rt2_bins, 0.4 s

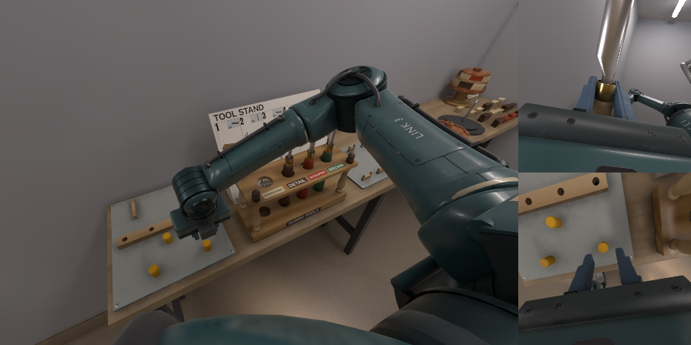R 431 -40 63, 27 1 -96, 5 -100 0, 35. L 336 342 506, 46 -83 32, -87 -48 1, 26. Base. Head -25 42. Camera 105 -35 523, 67 -31 -67, -42 -91 0

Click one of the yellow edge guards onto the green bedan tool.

0 134 130 112 128 128 128 174 128 128 128 128 128 128 255 128 128 128 128 128
